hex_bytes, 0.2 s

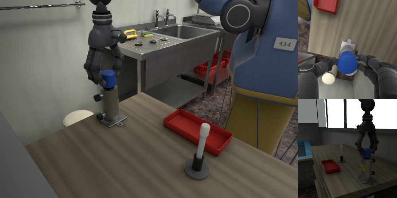R -140 283 634, 0 100 -1, -55 0 -84, 60, tips 0 -42 176, 15 41 178, -15 41 178. Base. Camera 474, 1 51 86, 100 -2 0

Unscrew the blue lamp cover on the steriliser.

7F18028078058057E7BCD80089D80080075D7FF8007627FF800800800
